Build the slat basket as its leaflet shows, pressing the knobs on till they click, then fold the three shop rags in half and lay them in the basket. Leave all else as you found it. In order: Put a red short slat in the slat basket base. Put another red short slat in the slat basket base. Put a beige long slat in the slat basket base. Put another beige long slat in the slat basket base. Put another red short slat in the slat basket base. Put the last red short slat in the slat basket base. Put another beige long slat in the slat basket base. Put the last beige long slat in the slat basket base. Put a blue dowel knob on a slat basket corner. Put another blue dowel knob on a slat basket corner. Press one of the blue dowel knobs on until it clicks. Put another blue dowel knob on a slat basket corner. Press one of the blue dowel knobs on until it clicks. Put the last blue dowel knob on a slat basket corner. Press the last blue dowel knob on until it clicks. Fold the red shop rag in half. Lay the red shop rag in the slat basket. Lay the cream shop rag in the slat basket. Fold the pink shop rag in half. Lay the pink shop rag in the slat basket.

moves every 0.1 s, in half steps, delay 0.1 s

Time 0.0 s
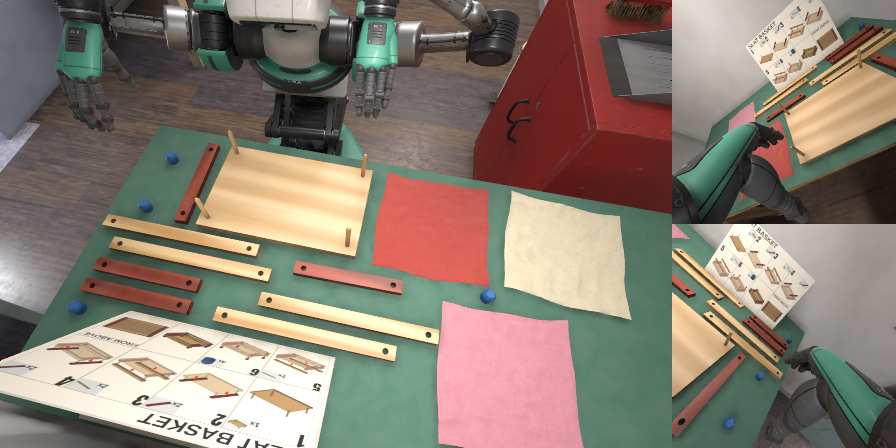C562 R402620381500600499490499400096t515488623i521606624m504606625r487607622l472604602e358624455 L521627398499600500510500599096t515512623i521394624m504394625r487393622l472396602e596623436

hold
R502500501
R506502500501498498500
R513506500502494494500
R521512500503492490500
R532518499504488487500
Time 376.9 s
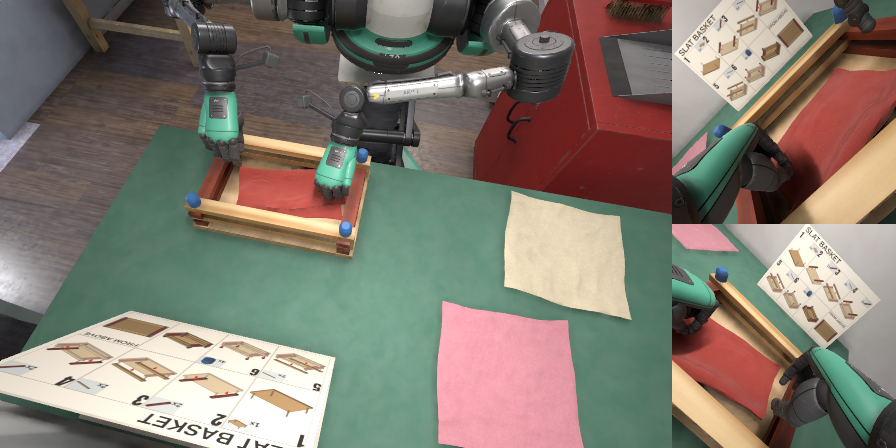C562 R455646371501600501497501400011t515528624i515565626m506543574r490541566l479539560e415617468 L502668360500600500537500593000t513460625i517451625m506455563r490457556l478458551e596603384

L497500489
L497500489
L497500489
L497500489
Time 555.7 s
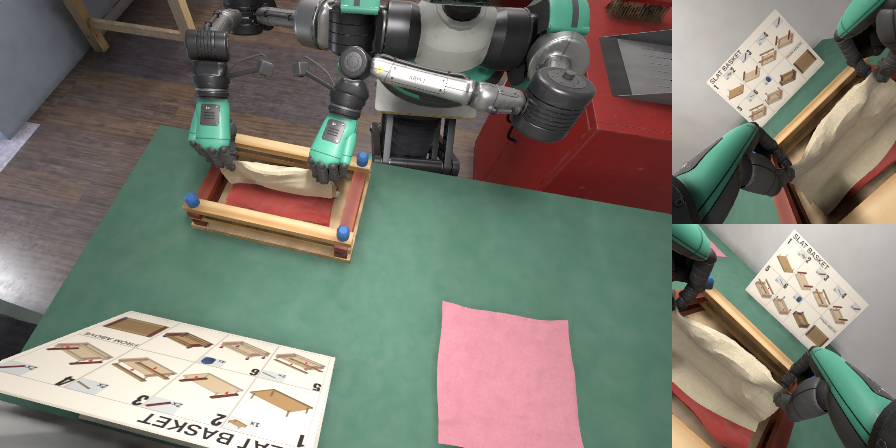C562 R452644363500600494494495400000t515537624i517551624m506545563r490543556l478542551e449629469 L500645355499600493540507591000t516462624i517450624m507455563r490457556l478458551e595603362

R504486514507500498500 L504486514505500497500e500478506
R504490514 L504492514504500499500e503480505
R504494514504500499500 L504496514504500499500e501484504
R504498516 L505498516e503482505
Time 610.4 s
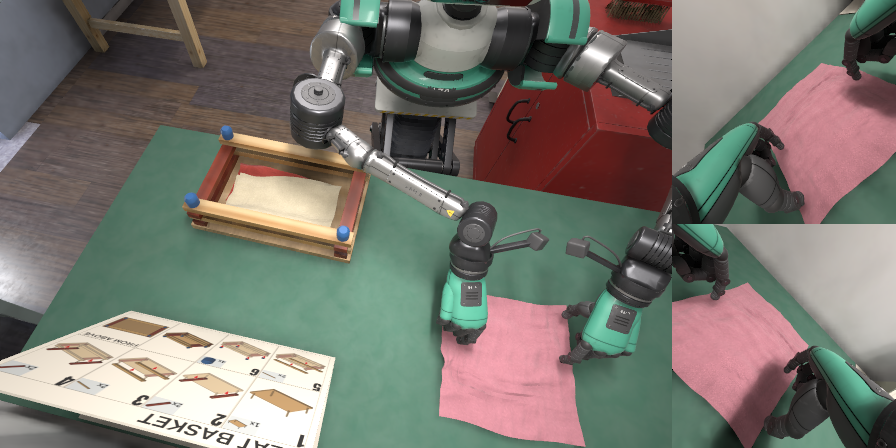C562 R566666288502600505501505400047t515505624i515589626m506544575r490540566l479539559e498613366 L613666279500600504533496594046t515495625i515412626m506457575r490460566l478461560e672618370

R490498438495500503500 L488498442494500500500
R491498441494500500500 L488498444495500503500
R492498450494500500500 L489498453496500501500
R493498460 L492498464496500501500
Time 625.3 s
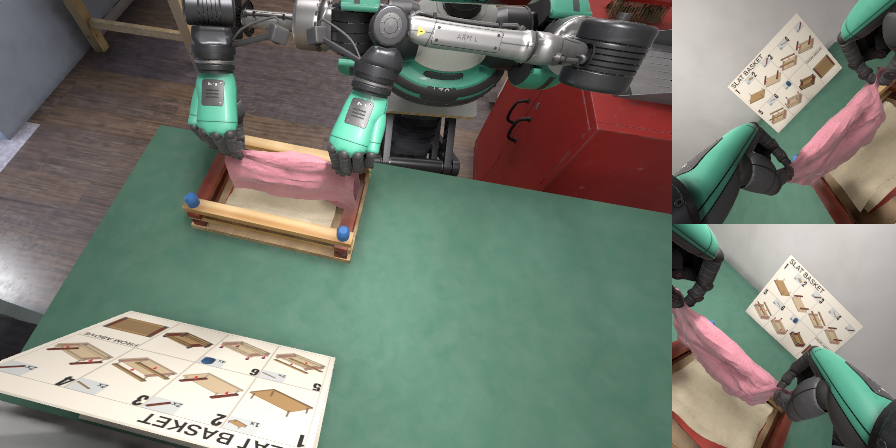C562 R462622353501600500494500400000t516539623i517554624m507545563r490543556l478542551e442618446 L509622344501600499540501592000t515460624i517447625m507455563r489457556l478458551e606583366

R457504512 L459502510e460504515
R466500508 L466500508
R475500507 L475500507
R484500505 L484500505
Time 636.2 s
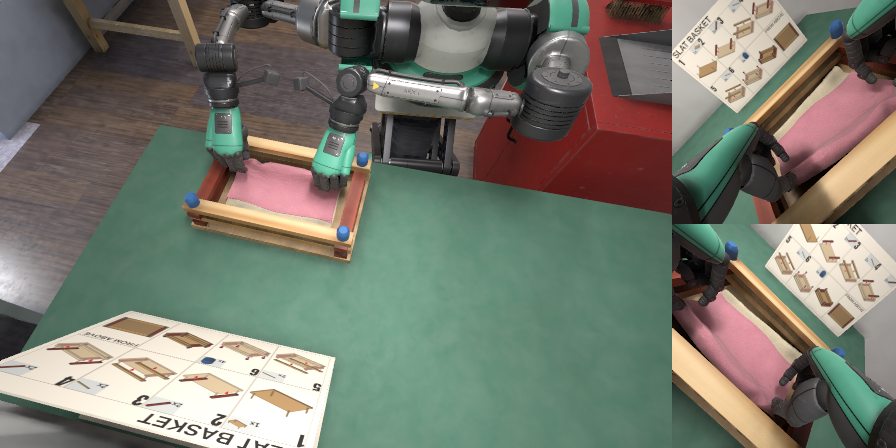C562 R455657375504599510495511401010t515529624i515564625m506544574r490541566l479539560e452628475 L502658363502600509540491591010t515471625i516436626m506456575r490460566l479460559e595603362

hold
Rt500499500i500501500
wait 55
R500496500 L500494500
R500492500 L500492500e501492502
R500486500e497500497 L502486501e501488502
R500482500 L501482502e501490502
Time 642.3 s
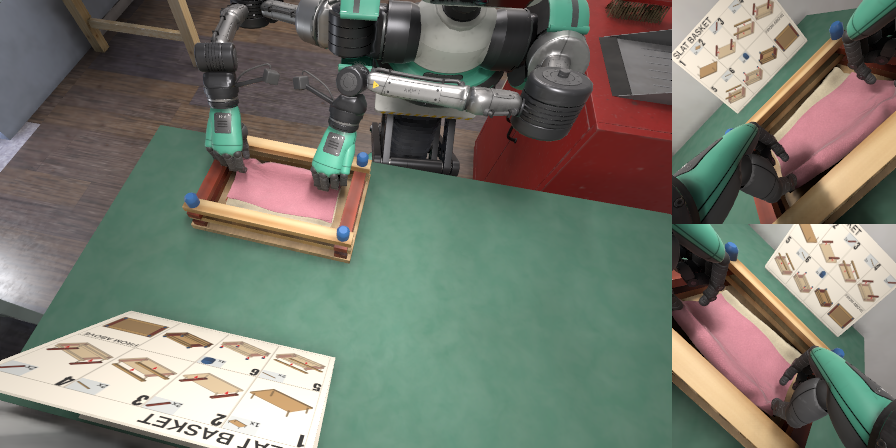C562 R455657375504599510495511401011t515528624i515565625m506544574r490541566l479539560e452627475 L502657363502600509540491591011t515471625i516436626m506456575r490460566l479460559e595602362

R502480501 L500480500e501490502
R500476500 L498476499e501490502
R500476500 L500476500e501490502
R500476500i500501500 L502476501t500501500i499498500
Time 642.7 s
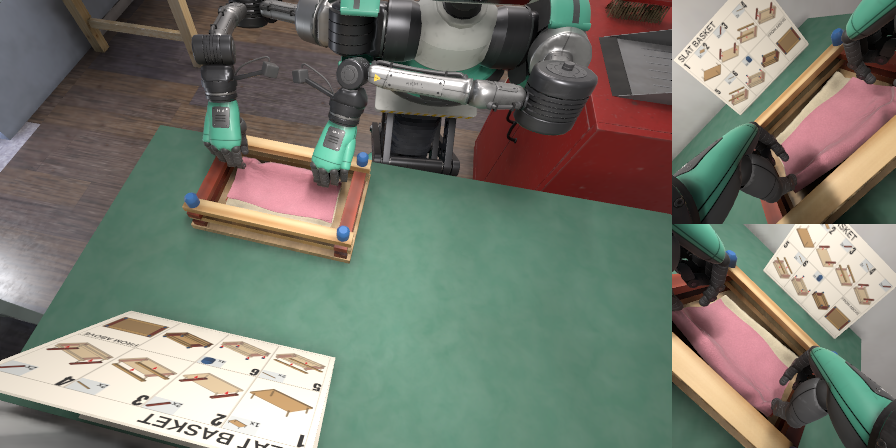C562 R455653375504599510495510401011t515528624i515565625m506544574r490541566l479539560e452627474 L502653363502600509540491591011t515471625i516436626m506456575r490460566l479460559e595600363

R500474500 L500474500
R500478500t501497500i500503500 L500478500
R499474498t500497500 L501474498t500503500i500497500
R497474495498500501500i499503500 L502472494498500501500t500501500i500499500
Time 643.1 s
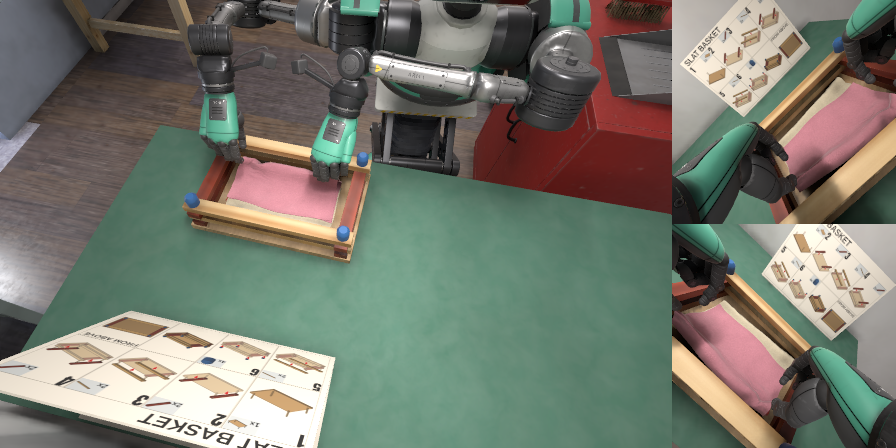C562 R455648375504599510494510401012t515528624i515566625m506544574r490541566l479539560e451626473 L502649363502600509540491591012t515472625i515434626m506456575r490460566l479460559e595598363

R495472490496500501500t500496500i500504500 L500468492496500501500t500505500i500495500
R493470488496500501500t500498500e493504483 L501468490494500500500t500501500i500499500e504470507
R491468487493500502500t500495500i500505500 L501466490494500500500t500506500i500494500e503468511
R493468488493500502500t500498500i499502500 L502466488493500502500t501501500i500499500e507468511
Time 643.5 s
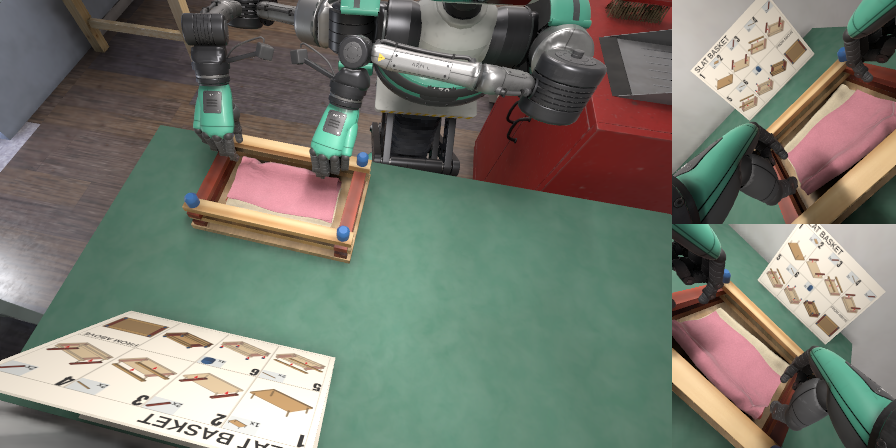C562 R454642373503600508494508400018t515524624i515570625m506544574r490541566l479539560e449626470 L502642361502600506540493592017t515476625i515431626m506456575r490460566l479460559e596594364

R494468486493500502500t500495500i499505500 L502464488495500503500t501506500i500494500e510470509
R494468486t500497500i500502500 L502464488493500502500t500501500i500499500
R493470488496500501500t500496500i500504500 L501468490t500505500i500495500e505476510
R493474489496500501500 L501472490496500501500e506470514
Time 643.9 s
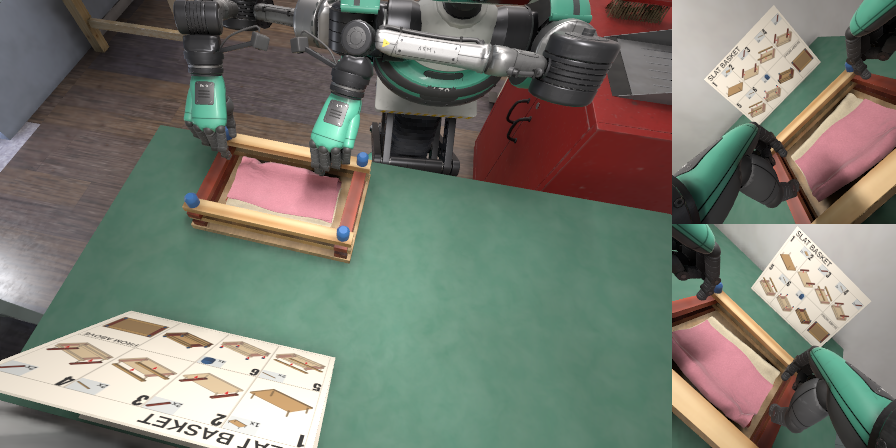C562 R453635370502600503494503400025t515519624i515575625m506544574r490541566l479539560e448625467 L502635359500600502540498592024t515480625i515427626m506456575r490460566l479460559e597588366

R497480491496500501500 L500478492496500501500e505476512
R497486495496500501500 L501484496e502486507
R499492498 L501490498
L500496500
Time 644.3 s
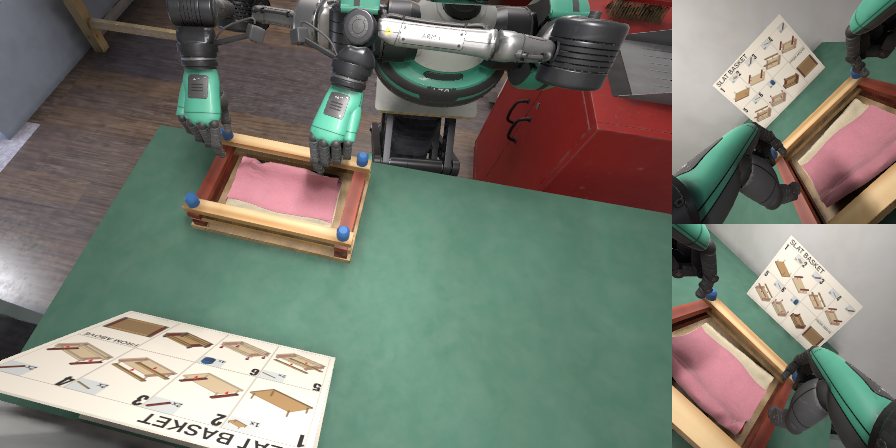C562 R452631368502600500495500400028t515517624i515577625m506544574r490541566l479539560e447625464 L502631357500600499540501592028t515483625i515423626m506456575r490460566l479460559e598584368

hold
hold
L498506499
L498514499
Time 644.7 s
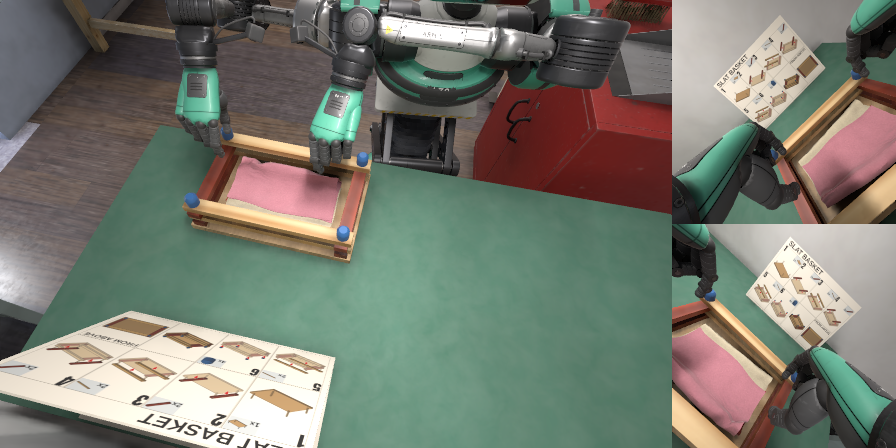C562 R451631367502600500494500400028t515517624i515577625m506544574r490541566l479539560e447625464 L502630357500600499540501592028t515483625i515423626m506456574r490460566l479460559e598584368

L495526496502500501500
L493536496504500499500
L491542495504500499500
L491542495504500499500
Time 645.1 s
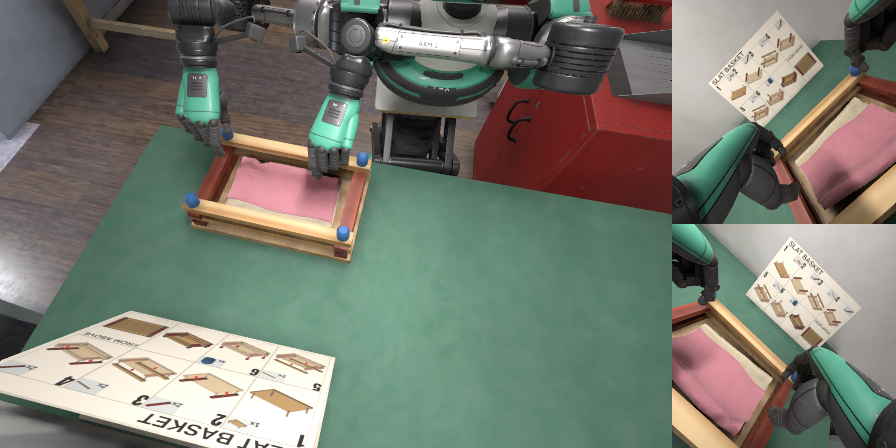C562 R451631367502600500494500400028t515517624i515577625m506544574r490541566l479539560e447625465 L501635356500600500540499592028t515483625i515423626m506456574r490460566l479460559e597586367

L491542495504500499500
L491542495504500499500
L489542495504500499500
L489544495504500499500e486538490
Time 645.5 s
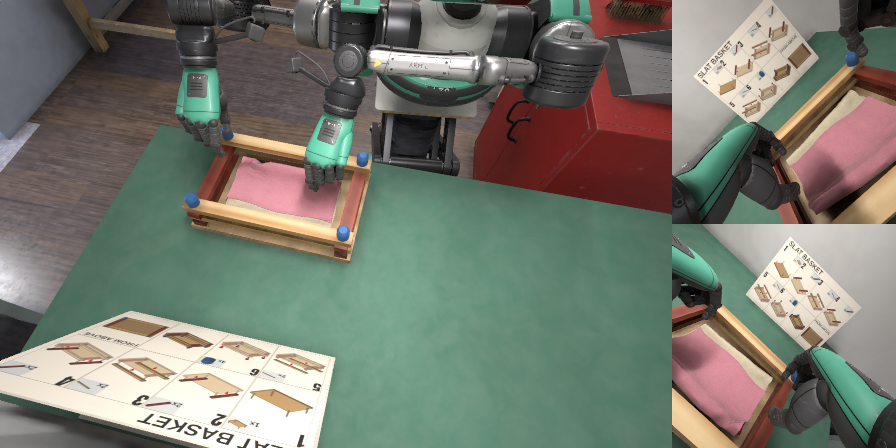C562 R451631367502600500494500400028t515517624i515577625m506544574r490541566l479539560e447625465 L499644355501600504540496592028t515483625i515423626m506456574r490460566l479460559e594591366

L490542497504500499500e486544490
L493542496504500499500e489548488
L494532498504500499500e494532494
L496530505e495530494
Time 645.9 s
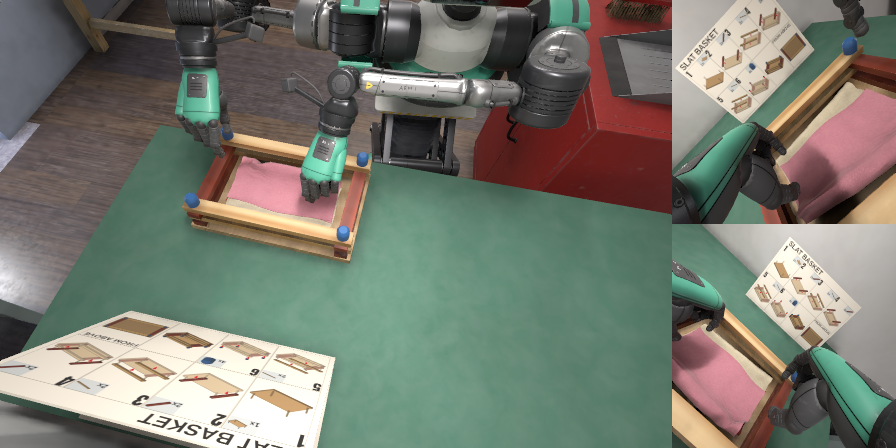C562 R451631367502600500494500400028t515517624i515577625m506544574r490541566l479539560e447625464 L497653354502600507540493591028t515483625i515423626m506456574r490460566l479460559e592599364

L499518510
L502510513
L504504516
L505504518
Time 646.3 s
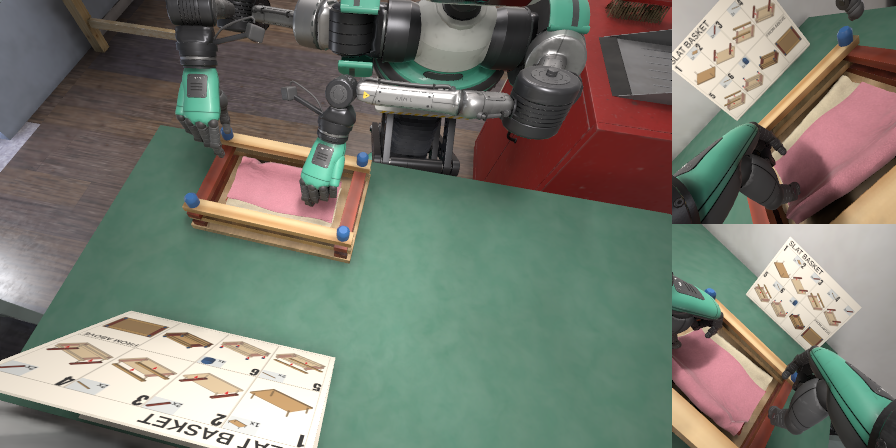C562 R451631367502600500494500400028t515517624i515577625m506544574r490541566l479539560e447625464 L496658356502600509540491591028t515483625i515423626m506456574r490460566l479460559e591603363

L505504516
L504506514
L504506514
L502504513
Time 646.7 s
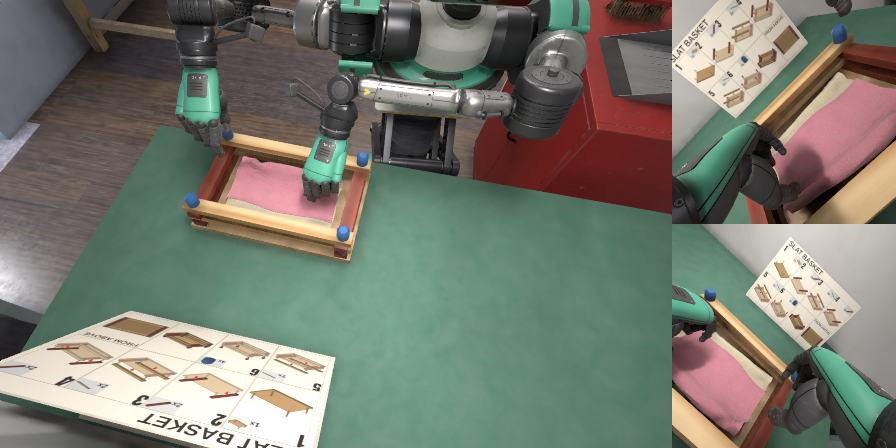C562 R451631367502600500494500400028t515517624i515577625m506544574r490541566l479539560e447625464 L497659359502600508540491591028t515483625i515423626m506456574r490460566l479460559e592603363

L503502511
L503504511
L503504509
hold
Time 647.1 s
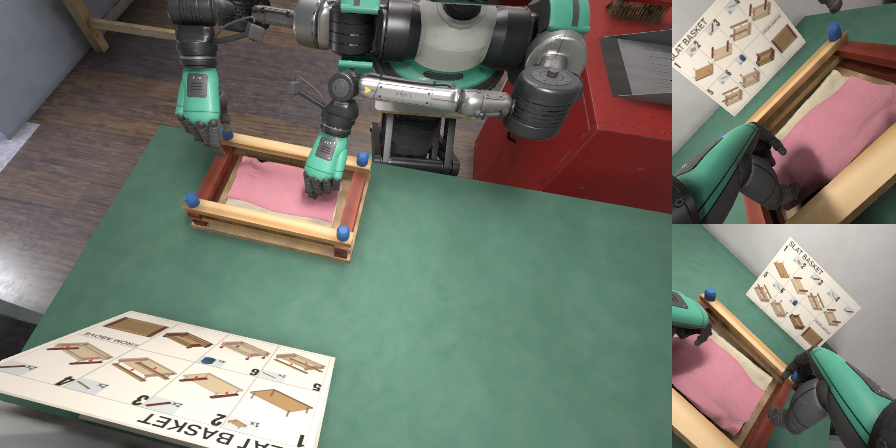C562 R451631367502600500494500400028t515517624i515577625m506544574r490541566l479539560e447625464 L498660362502600508540491591028t515483625i515423626m506456574r490460566l479460559e592603363

hold
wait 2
L500494500
L500490500
L500482500
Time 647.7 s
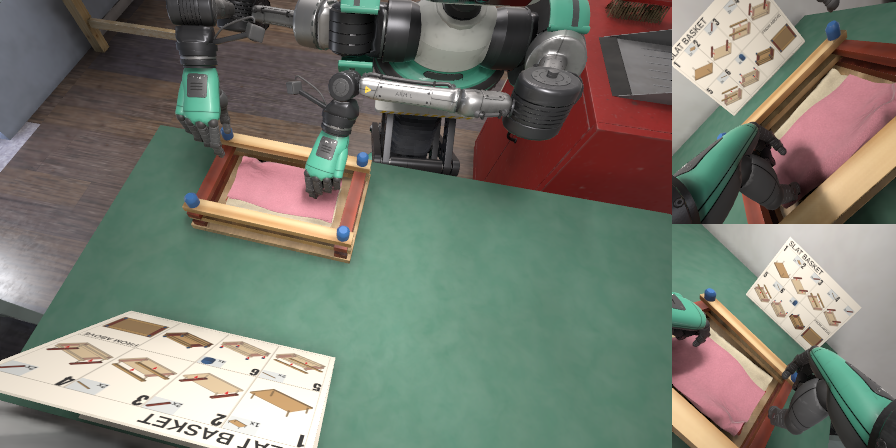C562 R451631367502600500494500400028t515517624i515577625m506544574r490541566l479539560e447625464 L498660362502600509540491591028t515483625i515423626m506456574r490460566l479460559e592603363

L500476500
L500470500
L501468498
L501468498
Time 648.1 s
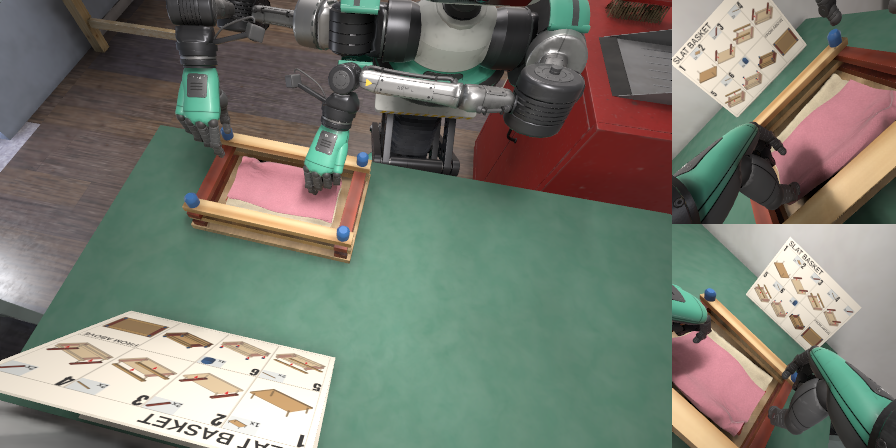C562 R451631367502600500494500400028t515517624i515577625m506544574r490541566l479539560e447625464 L498655362502600508540491591028t515483625i515423626m506456574r490460566l479460559e592602364

L501466496
L503464497498500499500e505476506
L506462494496500501500e507476504
L509458492495500503500e512476502
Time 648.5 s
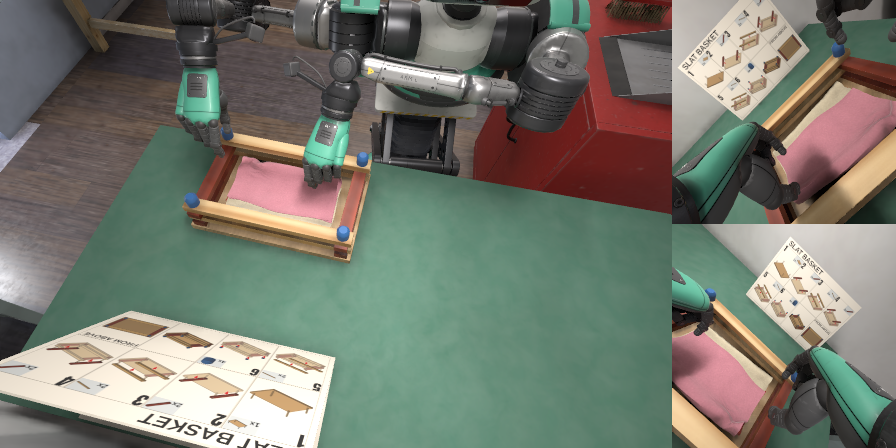C562 R451631367502600500494500400028t515517624i515577625m506544574r490541566l479539560e447625464 L498648361502600508540492591028t515483625i515423626m506456574r490460566l479460559e592599364

L509456490495500503500e513468506
L510456488493500502500e512460510
L510454488493500502500e516462509
L509456490494500500500e512472508
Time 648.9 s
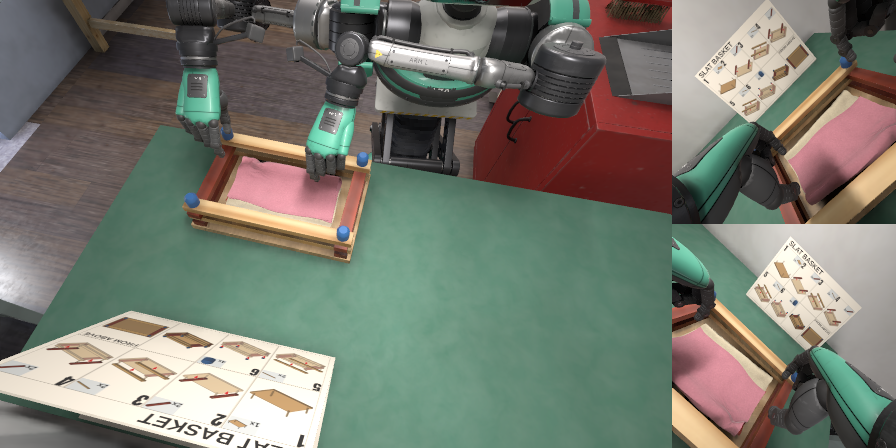C562 R451631367502600500494500400028t515517624i515577625m506544574r490541566l479539560e447625464 L500639359501600504540496592028t515483625i515423626m506456574r490460566l479460559e595592365

L509460492494500500500e509470511
L507468492496500501500e509470511
L506480495498500501500e508476509
L503490497e505486506
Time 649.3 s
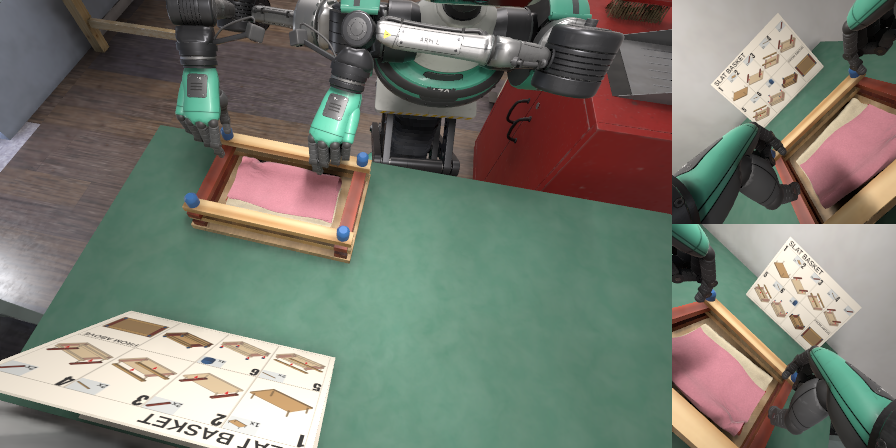C562 R451631367502600500494500400028t515517624i515577625m506544574r490541566l479539560e447625464 L502631357500600500540500592028t515483625i515423626m506456574r490460566l479460559e597586367

hold
hold
hold
R499494502t500497500i500502500 L504494501t500501500i500499500
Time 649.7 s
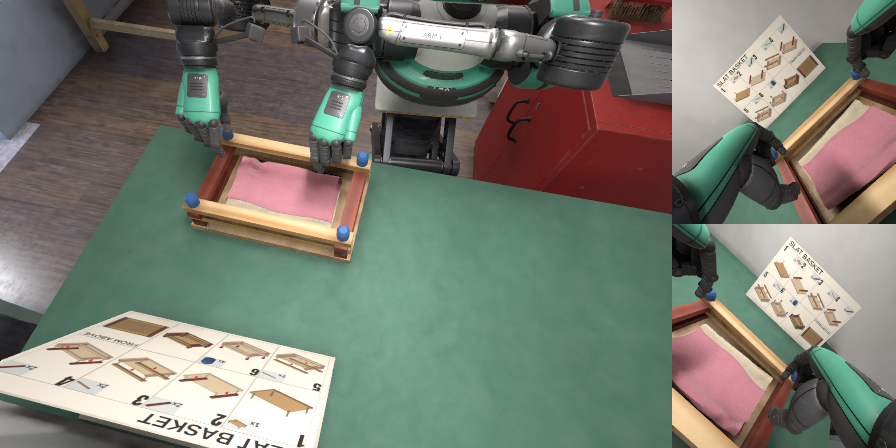C562 R451631367502600500494500400028t515517624i515577625m506544574r490541566l479539560e447625465 L502630357500600499540501592028t515483625i515423626m506456574r490460566l479460559e598584368

R498488501 L508490500
R496480501t500495500i500505500 L515482498t500505500i500495500
R492472500t500498500i500502500 L521474498t500501500i500499500
R489468503t500495500i500505500 L532468497t500506500i500494500e532474504
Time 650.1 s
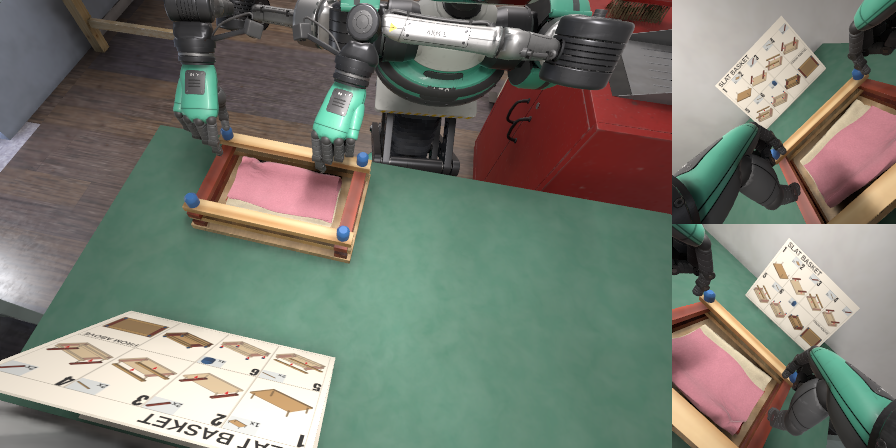C562 R451629368502600500494500400032t515514624i515579625m506544574r490541566l479539560e446624464 L503628357500600499540501592031t515484625i515422626m506456574r490460566l479460559e599583368

R484468505502502501500t500498500i500502500 L542470498498498499500t500502500i500498500e541464508
R479474508500504500500t500494500i500506500 L551474497498496499500t500506500i500494500e549470505
R476480509499504502500t500498500i500502500 L557482497500496500500t500503500i500498500e553482497
R471488512499504502500t501494500i500506500 L566490497502494501500t500506500i500495500
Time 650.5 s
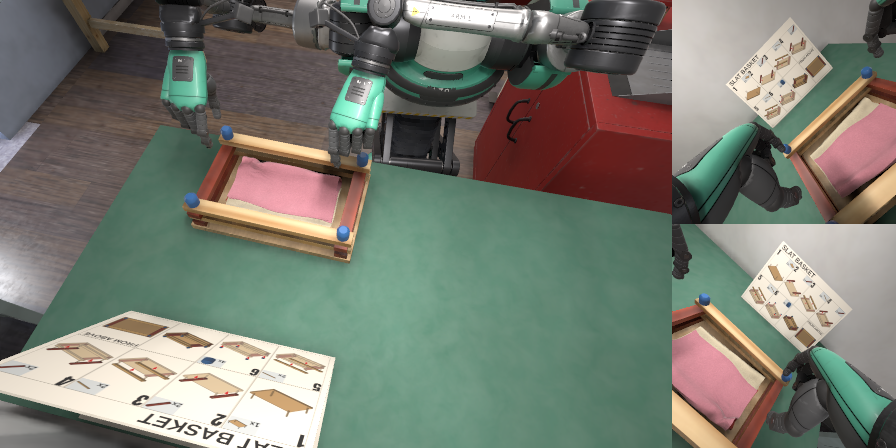C562 R448623368502600500493500400038t514510624i515584625m506544574r490541566l479539560e445623461 L512622356500600498539502592037t515489625i515417626m506456574r490460566l479460559e607578369

R469492512500504500500t501498500i500502500 L570494496502492499500t500504500
R469494513500506500500t500494500i500506500 L574496498501492498500t500505500i500495500
R469494513t500497500i500502500 L574498498501492498500t500504500i500496500
R468494515501504502500t500494500i500505500 L574498498500492500500t500505500i500495500e566496502
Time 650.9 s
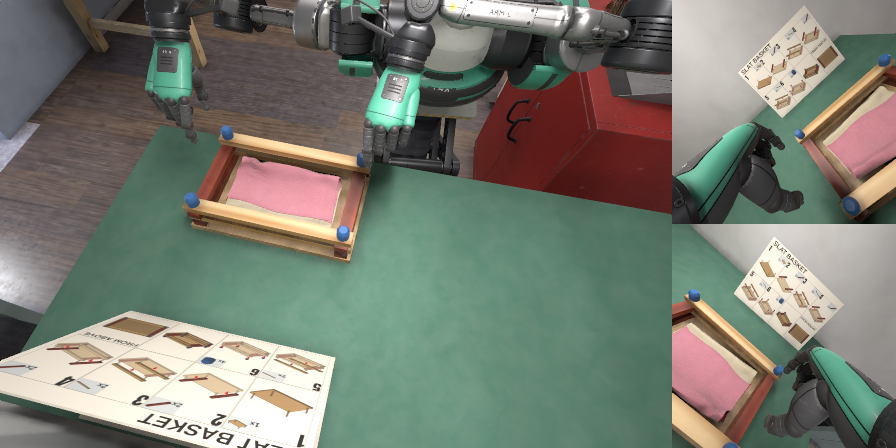C562 R441621371502600500490500401046t515505624i515589626m506544574r490541566l479539560e446623462 L526621355500600499534501594046t515495625i515412626m506456574r490460566l479460559e620576367

R469496513501506502500t500497500i500502500 L574498498501492498500t500505500i500496500e568498504
R469494513500506500500t500494500i500506500 L574496498501492498500t500504500i500496500e565502505
R467494513500506500500t500497500i500503500 L572498497501492498500t500505500i500496500e565506507
R466494515t500495500i500505500 L573496495500492500500i500496500e564506511
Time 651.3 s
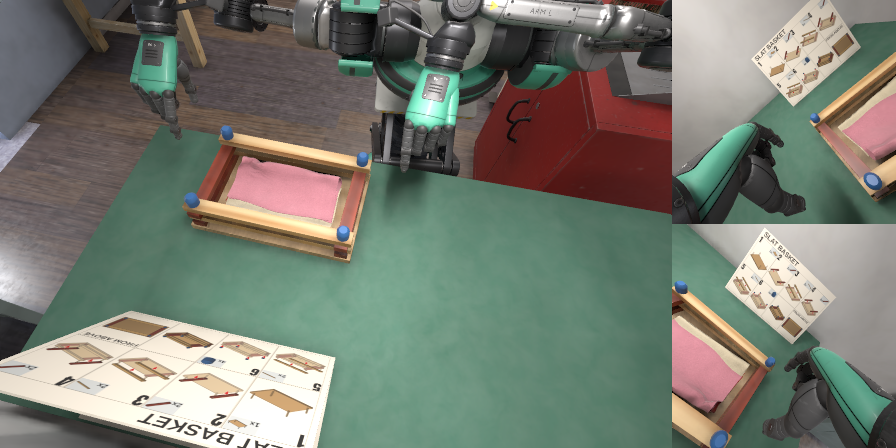C562 R435620374501600500486500401054t515500624i515594626m506544574r490541566l479539560e446623463 L541621355500600499529501596054t515500625i515406626m506456574r490460566l479460559e634577368

R468496515499504502500 L574498498502492499500t500504500i500496500e567510512
R469494513499506502500t500495500i500505500 L574498498502494499500e567512514
R469494513500506500500t500497500i500502500e499504498 L574498498501494498500t500504500i500497499e566514518
R469494513500506500500t500496499i500504499 L572496497500492500500
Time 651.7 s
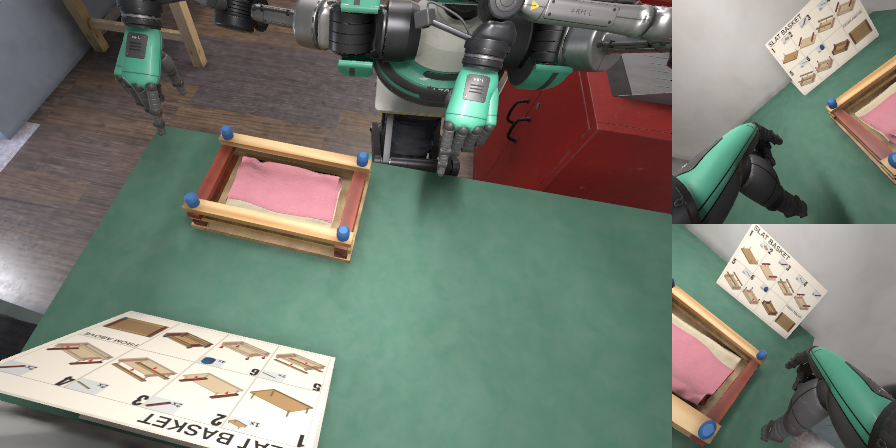C562 R428619377501600500483500402063t515494624i515600625m506544574r490541566l479539560e446624463 L557620354500600499524501597062t515505625i515401626m506456574r490460566l479460559e649579370

R469496513 L572498497500492500500t500504499i500495498
R466494515501504502500t500496499i500505499 L572498497501492498500
R469494513501506502500i501503499 L574498498501492498500i500494498
R471494512 L574498498501492498500t500503499i500493498
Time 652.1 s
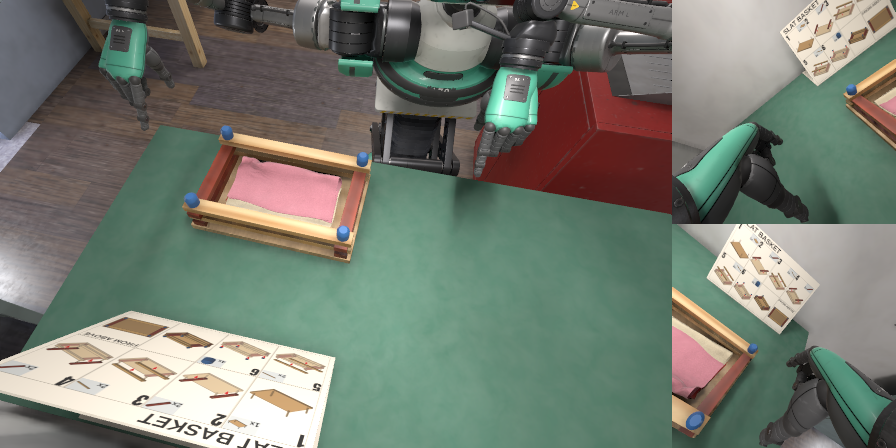C562 R421618379500600500480500402069t515490623i515604624m506544574r490541566l479539560e446624463 L572620354500600499518501598066t515510624i515401626m506456574r490460566l479460559e662583375

R476494511500504500500 L572498497501492498500e560524537
R483496507 L563498498502492499500e552520537
R490498505 L552498499502494501500
L538498499500496500500
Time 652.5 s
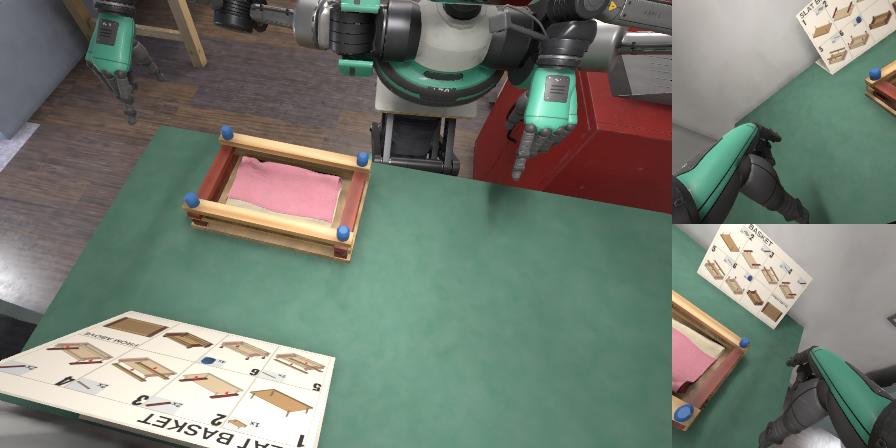C562 R416617381500600500476500403071t515488623i515604624m506544574r490541566l479539560e446623462 L587620353500600500513500599072t515512623i515395624m506456574r490460566l479460559e675588383

R498500501 L525498499
L513498500
hold
hold
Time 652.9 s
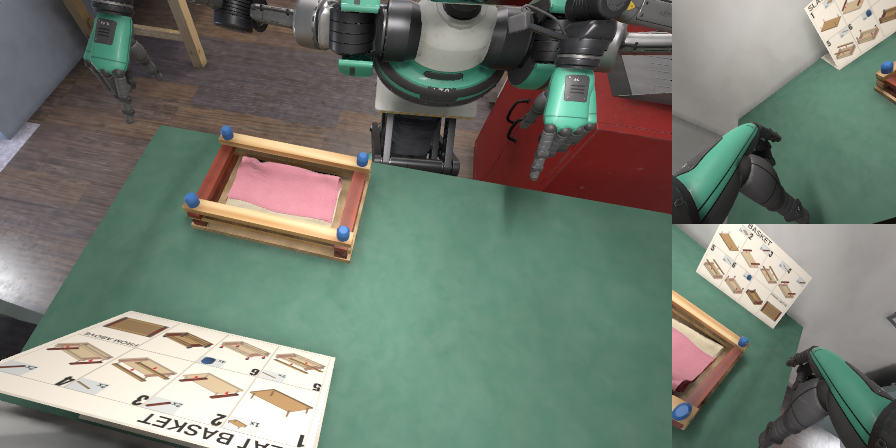C562 R415617382500600500476500403071t515488623i515604624m506544574r490541566l479539560e446623462 L593619353500600500511500599072t515513623i515394624m506456574r490460566l479460559e679591386

hold
hold
hold
hold
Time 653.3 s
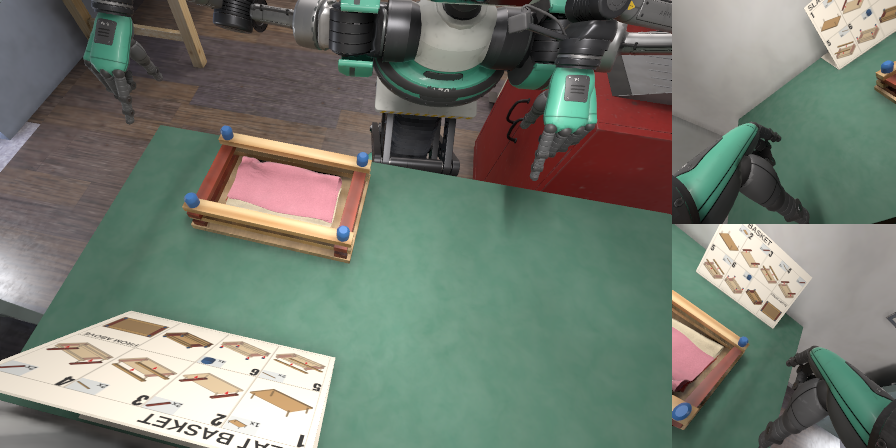C562 R415617382500600500476500403071t515488623i515604624m506544574r490541566l479539560e446623462 L593619353500600500511500599072t515513623i515394624m506456574r490460566l479460559e679591386

hold
hold
hold
